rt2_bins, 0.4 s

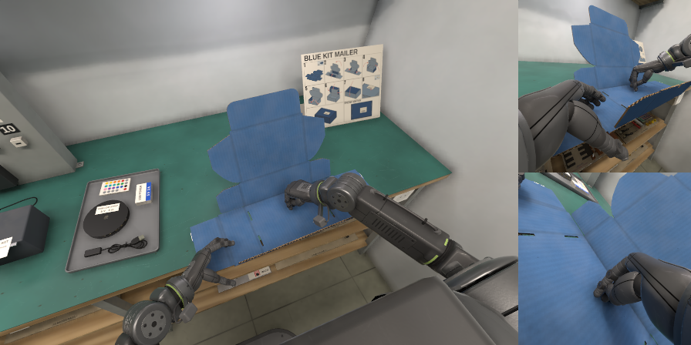R 435 -238 812, 11 10 -99, 85 50 15, 0, tips 12 54 94, 18 33 101, 4 34 99, -11 41 102, -23 43 92. L 329 -29 830, -6 -81 -58, -95 23 -23, 77, tips 12 7 104, 18 -83 105, 4 -84 105, -10 -84 102, -24 -85 87. Base. Head -20 50. Camera 121 -27 1400, 60 -22 -77, -34 -94 0

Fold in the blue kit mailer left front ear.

0 128 128 128 128 128 128 255 127 128 129 128 128 128 128 128 128 128 128 128 128 128 128 148 96 136 124 130 124 35 128 124 128 128 130 128 128 129 128 128 129 128 128 129 128 128 128 128 128 128
